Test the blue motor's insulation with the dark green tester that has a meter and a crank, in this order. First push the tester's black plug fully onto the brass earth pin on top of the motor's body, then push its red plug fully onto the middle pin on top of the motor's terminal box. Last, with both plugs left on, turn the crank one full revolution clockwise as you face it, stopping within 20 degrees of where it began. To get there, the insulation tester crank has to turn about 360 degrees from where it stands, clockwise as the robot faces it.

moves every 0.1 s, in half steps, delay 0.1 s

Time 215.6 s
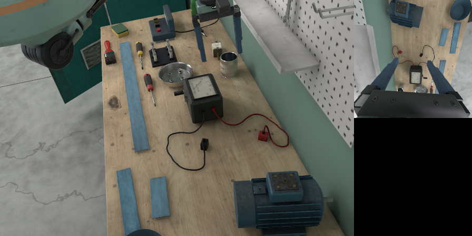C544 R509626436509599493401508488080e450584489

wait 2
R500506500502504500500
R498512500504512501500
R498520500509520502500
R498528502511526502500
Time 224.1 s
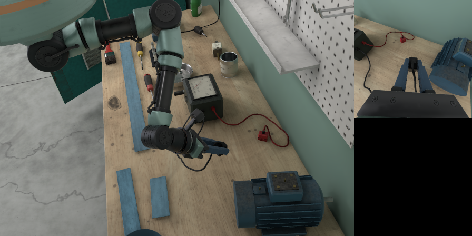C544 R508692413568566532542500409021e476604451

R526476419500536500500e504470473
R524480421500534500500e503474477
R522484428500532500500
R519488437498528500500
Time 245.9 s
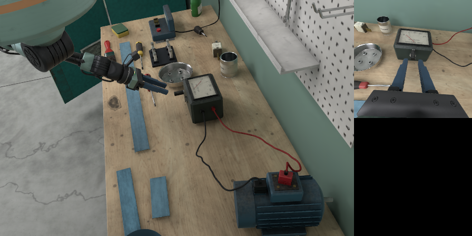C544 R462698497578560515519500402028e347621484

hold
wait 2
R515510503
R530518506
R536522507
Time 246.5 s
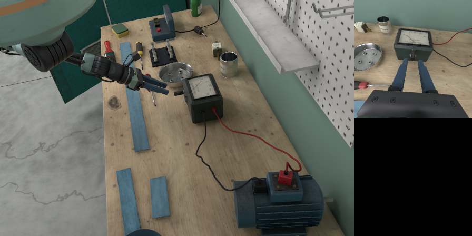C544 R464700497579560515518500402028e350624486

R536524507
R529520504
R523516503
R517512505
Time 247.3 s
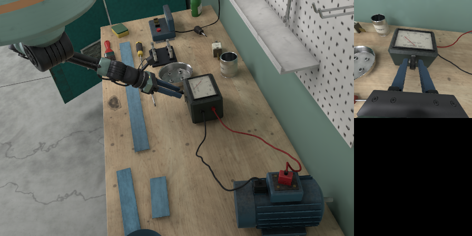C544 R473706499578560515519500402028e357631490

R500500500500502500497
R500500500500502500496
hold
R500500500500500500497
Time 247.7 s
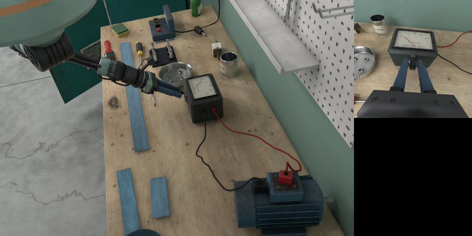C544 R473706499579560514518500402024e357631491

hold
R500500500500500500497
hold
R500500500500498500497
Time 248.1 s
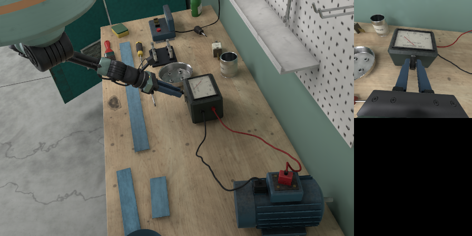C544 R473706499579560514518500402018e357631491

hold
R500500500500500500497
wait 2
R500500500500500500496
R500500500500500500509
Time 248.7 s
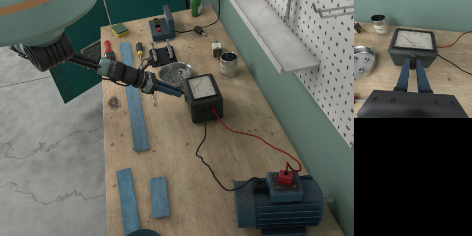C544 R473706499578560515518500402016e357631490

hold
hold
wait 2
R501500494
R501502487
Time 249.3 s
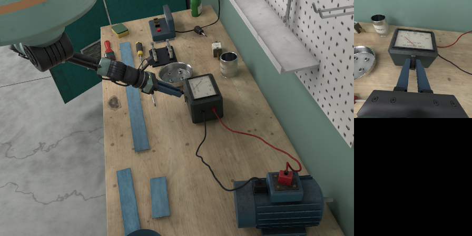C544 R473706499578560515518500402016e357631490

R503506477
R504510473
R504516473
R505520474
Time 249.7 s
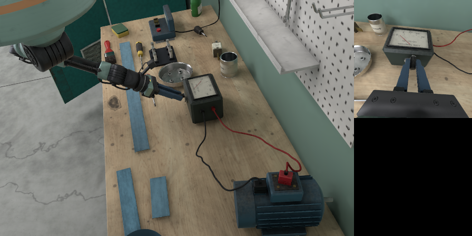C544 R474708494579560515518501402016e357635488

R504524479
R502528481
R501530485
R500532490e502528481
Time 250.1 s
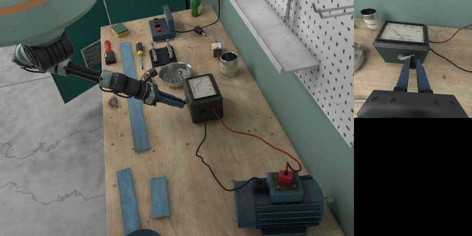C544 R475713490579560515518500402016e357641485

R499534494e502526481
R500534498
R498532502
R497532507
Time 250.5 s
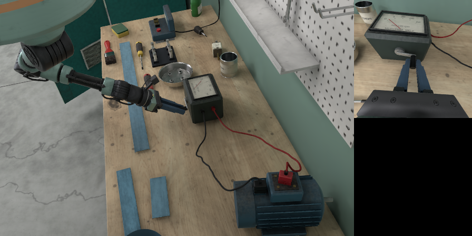C544 R475720490579560515519501402016e358647481

R496532511
R497528513
R497526517
R496524519
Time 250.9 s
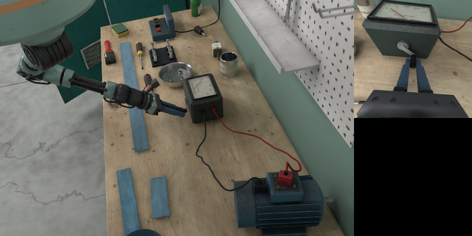C544 R474726493579560515518500402016e360649481

R495518524
R494514528
R494508532
R494500532
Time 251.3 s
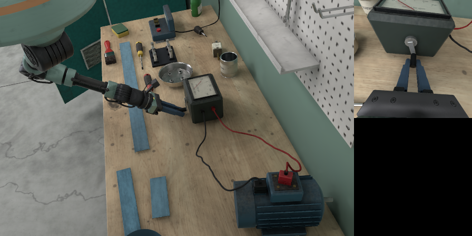C544 R473729498579560515518500402016e361648483

R494494532500500500500
R494488532
R494482528
R495478526
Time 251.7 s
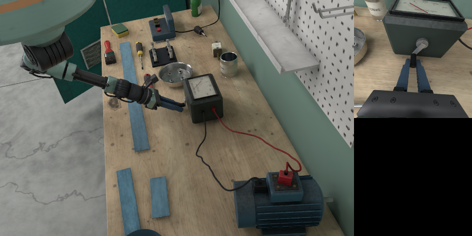C544 R472727505579560515518500402016e362644486

R496476521
R497472517
R497468513
R498468509
